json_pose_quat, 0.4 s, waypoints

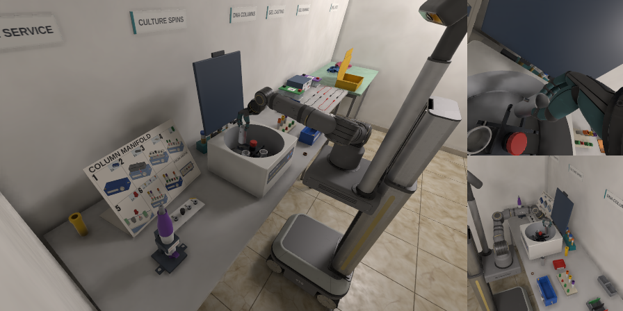R 510 200 984, 0 0 -100, 93 -36 0, 31, tips 13 17 104, 18 60 105, 3 60 105. Base. Camera 23 1004 1517, 44 -67 -60, -81 -58 5
{"arm": {"position": [0.510, 0.200, 0.984], "rotation": [0.002, -0.825, -0.565, -0.001], "gripper": 0.031, "thumb": [0.013, 0.017, 0.104], "index": [0.018, 0.060, 0.105], "middle": [0.003, 0.060, 0.105]}, "base": [0.000, 0.000, 0.000]}

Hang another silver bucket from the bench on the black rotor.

{"arm": {"position": [0.508, 0.199, 0.948], "rotation": [-0.003, -0.818, -0.575, 0.000], "gripper": 0.016, "thumb": [0.014, 0.033, 0.100], "index": [0.017, 0.050, 0.103], "middle": [0.003, 0.053, 0.103]}}
